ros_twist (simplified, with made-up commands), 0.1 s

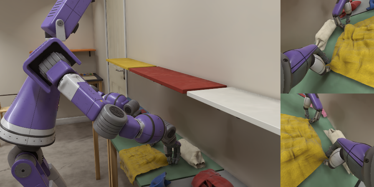R 518 -211 15, 1 0 -100, 71 71 0, 0, tips 16 40 123, 21 54 125, 4 53 124, -13 50 122. L 502 21 14, 0 0 -100, -81 59 0, 0, tips 16 -41 122, 21 -56 124, 4 -56 124, -13 -53 122. Base. Camera 17 -1287 605, 31 93 -22, 95 -32 -2

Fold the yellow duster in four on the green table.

right_twist: {linear: {x: 0.031, y: -0.013, z: 0.020}, angular: {x: -0.02, y: -0.13, z: -0.05}}
right_gripper: {position: 0.000}
right_thumb: {thumb_x: 0.000, thumb_y: 0.000, thumb_z: 0.000}
right_index: {index_x: 0.000, index_y: 0.000, index_z: 0.000}
right_middle: {middle_x: 0.000, middle_y: 0.000, middle_z: 0.000}
right_ring: {ring_x: 0.000, ring_y: 0.000, ring_z: 0.000}
left_twist: {linear: {x: 0.047, y: -0.002, z: 0.031}, angular: {x: -0.01, y: -0.14, z: 0.00}}
left_gripper: {position: 0.001}
left_thumb: {thumb_x: 0.000, thumb_y: 0.000, thumb_z: 0.000}
left_index: {index_x: 0.000, index_y: 0.000, index_z: 0.000}
left_middle: {middle_x: 0.000, middle_y: 0.000, middle_z: 0.000}
left_ring: {ring_x: 0.000, ring_y: 0.000, ring_z: 0.000}
cmd_vel: {linear: {x: 0.000, y: 0.000}, angular: {z: 0.00}}
